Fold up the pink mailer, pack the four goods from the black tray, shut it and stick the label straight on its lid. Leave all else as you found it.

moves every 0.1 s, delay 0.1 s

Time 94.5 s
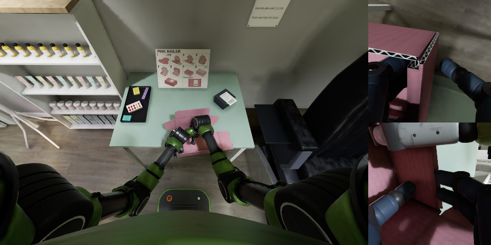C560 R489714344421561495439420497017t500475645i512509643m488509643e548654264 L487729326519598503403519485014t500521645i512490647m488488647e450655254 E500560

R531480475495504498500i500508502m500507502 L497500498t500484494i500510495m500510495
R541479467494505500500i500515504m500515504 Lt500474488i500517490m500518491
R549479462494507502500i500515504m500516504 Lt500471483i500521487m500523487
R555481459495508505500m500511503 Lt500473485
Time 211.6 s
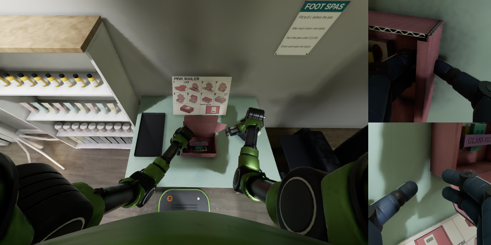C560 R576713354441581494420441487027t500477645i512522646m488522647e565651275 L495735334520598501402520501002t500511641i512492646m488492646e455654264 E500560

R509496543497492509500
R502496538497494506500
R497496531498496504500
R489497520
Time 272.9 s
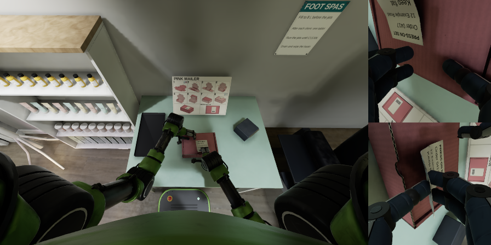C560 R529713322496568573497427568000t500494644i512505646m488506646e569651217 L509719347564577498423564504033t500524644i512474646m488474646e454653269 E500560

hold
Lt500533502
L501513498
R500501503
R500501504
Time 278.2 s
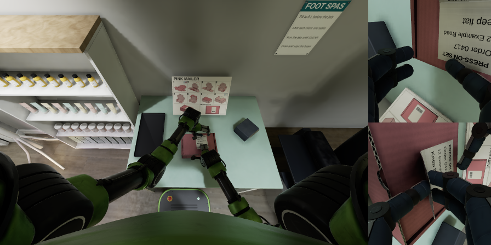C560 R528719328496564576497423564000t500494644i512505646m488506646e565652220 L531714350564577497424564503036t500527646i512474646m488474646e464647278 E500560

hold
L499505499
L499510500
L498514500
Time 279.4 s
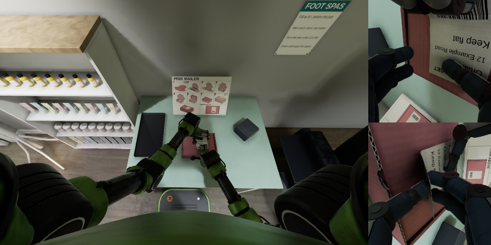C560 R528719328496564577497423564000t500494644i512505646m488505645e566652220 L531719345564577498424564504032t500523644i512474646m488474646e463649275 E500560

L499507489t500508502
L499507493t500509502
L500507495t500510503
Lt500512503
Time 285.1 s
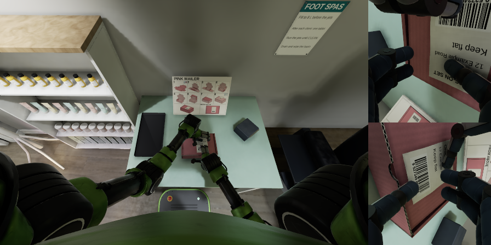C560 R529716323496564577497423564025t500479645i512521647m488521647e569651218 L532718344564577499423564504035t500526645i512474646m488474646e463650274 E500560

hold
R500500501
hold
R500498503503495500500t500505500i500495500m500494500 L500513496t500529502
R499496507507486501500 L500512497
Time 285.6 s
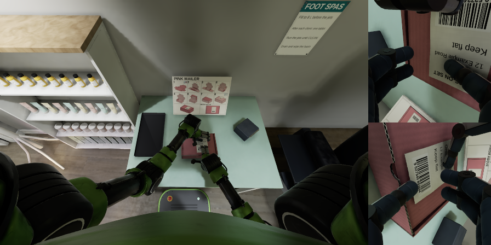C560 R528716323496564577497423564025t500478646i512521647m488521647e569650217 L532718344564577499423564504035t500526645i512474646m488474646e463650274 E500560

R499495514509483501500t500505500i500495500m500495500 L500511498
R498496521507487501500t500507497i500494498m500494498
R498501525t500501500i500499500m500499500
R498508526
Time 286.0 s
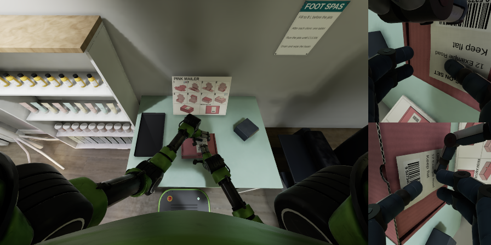C560 R527715327484558580489418557011t500485644i512514646m488513646e566650216 L531718344564577498423564504035t500526645i512474646m488474646e462650274 E500560

R499513522i500501501
R500516515m500501500 L499512498499501500500
R500514506
R501510497
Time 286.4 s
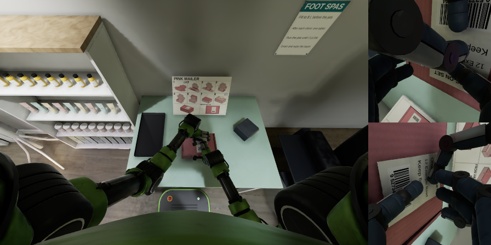C560 R527718333483557580488418556014t500484645i512515647m488514647e564652220 L531718344564577498423564504035t500526645i512474646m488474646e462650274 E500560

R501506490
R501505485
R501504483 L499508498
R501505482t500495501 L499500499
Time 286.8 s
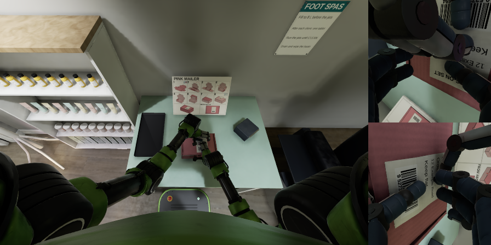C560 R527720331483557580488418556011t500487645i512515647m488515647e565651218 L531718344564577498423564504035t500526645i512474646m488474646e463650274 E500560

R501505484 L499495496
Rt500493502 L499494490
R501504492t500492503 L498497482t500522501
Rt500490503 L498501475t500516500
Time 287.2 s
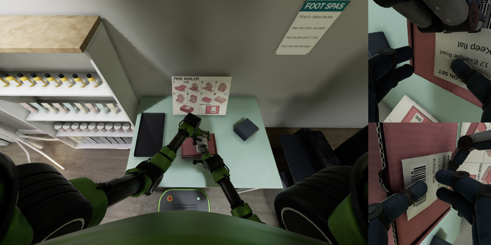C560 R527720327483557580488418556009t500489644i512515647m488515647e566650215 L531715342564577498423564504047t500538647i512474646m488474646e461650271 E500560

Rt500489503 L498507473t500511500
Rt500488503 L499513476t500507500
Rt500487503 L499515486t500504500
Rt500487503 L499514497t500502500
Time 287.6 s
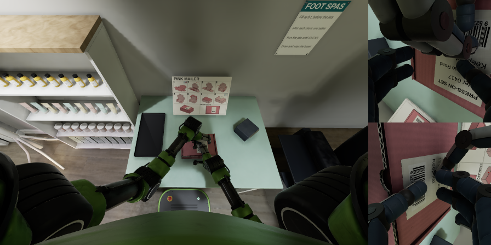C560 R527720326483557580488418556010t500488645i512515647m488515647e567650215 L532716336564577498423564505048t500539647i512474646m488474646e460652267 E500560

Rt500487503 L499512507t500502501
Rt500487503 L500510514t500503501
Rt500487503 L501508519t500505502
Rt500487503 L501506521t500507502
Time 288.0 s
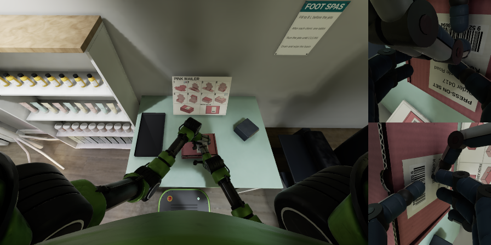C560 R527720327483557580488418556012t500486645i512515647m488515647e567650216 L531718339563577497423563504037t500528646i512474646m488474646e461651271 E500560

Rt500487503 L500505522t500508502
Rt500486503 L499504522
L499504521
L499504521t500512502
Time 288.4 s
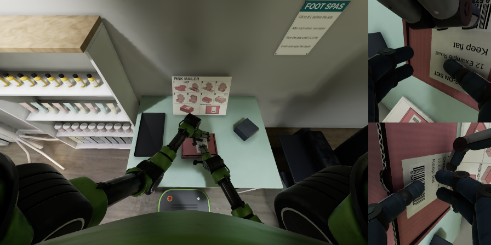C560 R527719327483557580488418556013t500485645i512515647m488515647e567650215 L531718344564577497423564504034t500525646i512474646m488474646e463649274 E500560

R501501497 L499499518
R501492497 L499489512
R502482496t500487502 L497481505t500513502
R503474494 L494476500t500510501
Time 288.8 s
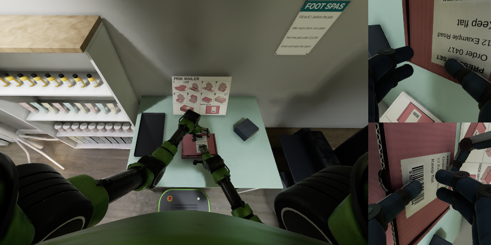C560 R527719326483558580488418556017t500481647i512515647m488515647e567650215 L531717349564577497423564504037t500528646i512474646m488474646e464647279 E500560

R506467491t500499500 L487473496t500500499
R511463485t500509498 L478471492t500492498
R515463481t500511498 L469472489t500491498
R519465477t500509498 L462473487t500493499
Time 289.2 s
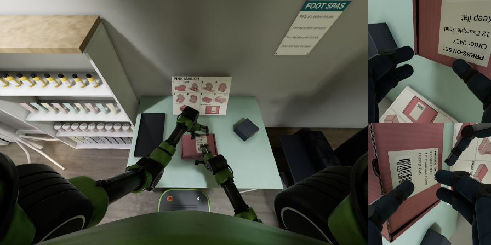C560 R529708323483557580488418556021t500477647i512515647m488515647e568647207 L526708349564577497423564504041t500532646i512474646m488474646e460650274 E500560

R522469475 L458476486
R525472472 L454478485
R526475471 L455481485
R524479472 L459483486
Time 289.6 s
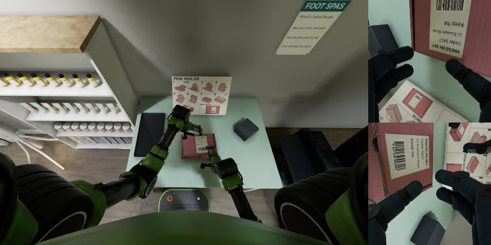C560 R537698315483557580488418556014t500483645i512515647m488515647e566641196 L513700345564577497423564504036t500527645i512474646m488474646e454653267 E500560

R518484478 L468488489
R511490486 L481493493
L491497496
hold
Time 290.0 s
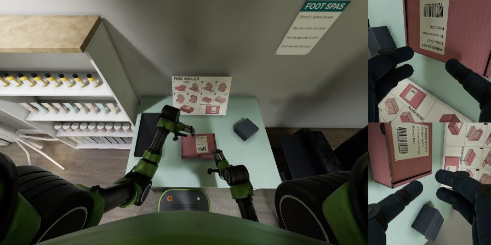C560 R543694309483557580488418556014t500484645i512515647m488515647e561637189 L504697342564577497423564504036t500527645i512474646m488474646e451654263 E500560

hold
hold
hold
hold
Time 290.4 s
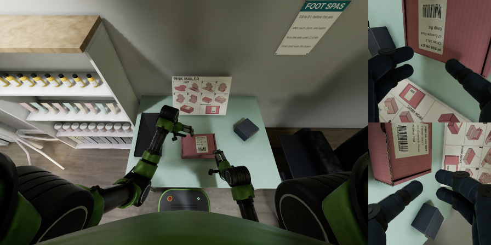C560 R543693309483557580488418556014t500484645i512515647m488515647e561637189 L504697341564577497423564504036t500527645i512474646m488474646e451654263 E500560

hold
R500501498
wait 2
R500500499
hold
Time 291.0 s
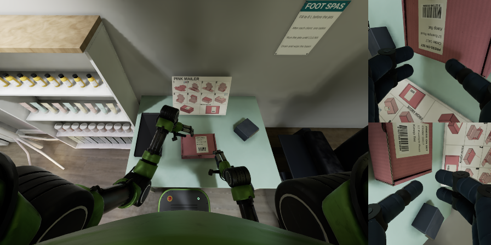C560 R543694308483557580488418556014t500484645i512515647m488515647e561637188 L504697341564577497423564504036t500527645i512474646m488474646e451654263 E500560

hold
Rt500492500i500509500m500509500 L491498499t500509500i500491500m500491500
Rt500487500i500513500m500513500 L482497499t500512500i500488500m500488500
L475496498
L473496498
Rt500498500 L472496497i500498500
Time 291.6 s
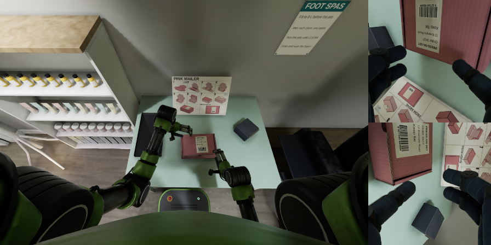C560 R543694308483557580488418556035t500473645i512525647m488525647e561637188 L500696341564577497423564504056t500537645i512464647m488464646e449654262 E500560

L472496498
L472496498
L474496498
L481497498
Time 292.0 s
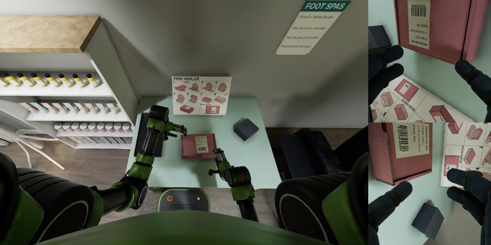C560 R543694308483557580488418556040t500471645i512528647m488528647e561637188 L490695341564577497423564504059t500539645i512462646m488462646e447655259 E500560

hold
hold
hold
hold
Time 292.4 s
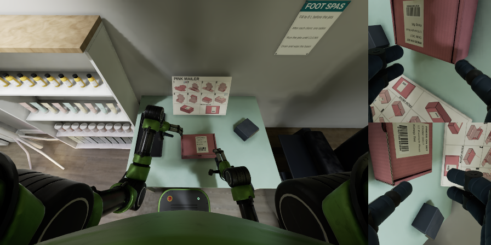C560 R543694308483557580488418556040t500471645i512528647m488528647e561637188 L486694341564577497423564504059t500539645i512462646m488462646e447655259 E500560

hold
hold
hold
hold
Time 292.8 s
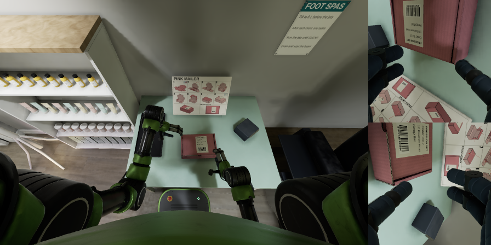C560 R543694308483557580488418556040t500471645i512528647m488528647e561637188 L486694341564577497423564504059t500539645i512462646m488462646e446655259 E500560

hold
hold
hold
hold
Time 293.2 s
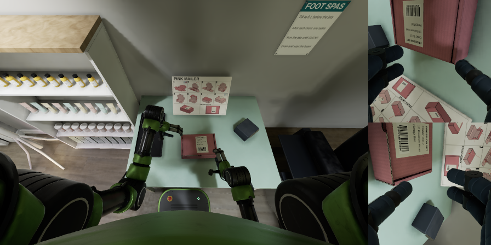C560 R543694308483557580488418556040t500471645i512528647m488528647e561637188 L486694341564577497423564504059t500539645i512462646m488462646e447655259 E500560

done
